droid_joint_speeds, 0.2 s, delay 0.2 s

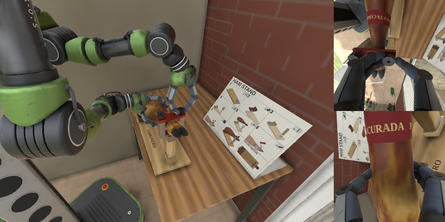R joints -44 -21 89 -96 -72 -86, 408 -204 192, 57 -53 -62, -70 8 -71, 78, tips 0 -43 145, 12 50 147, -12 55 146. L joints -62 29 73 -10 -65 -147, 368 -338 307, -15 -11 -98, 83 -56 -6, 21, tips 0 20 145, 12 -18 146, -12 -18 146. Torso joints 825. Base. Camera -18 -585 646, 62 50 -61, 63 -78 0

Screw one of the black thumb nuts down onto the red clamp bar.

[0.00, 0.00, 0.00, 0.00, 0.00, 0.00, 0.49, 0.000, 0.000, 0.000, 0.000, 0.000, 0.000, 0.000, 0.000, 0.000, -0.16, 0.36, -0.60, -0.53, -1.13, 2.11, 0.77, 0.000, 0.010, 0.001, 0.000, 0.000, 0.000, 0.000, 0.000, 0.000, 0.000, 0.000, 0.000, 0.00]
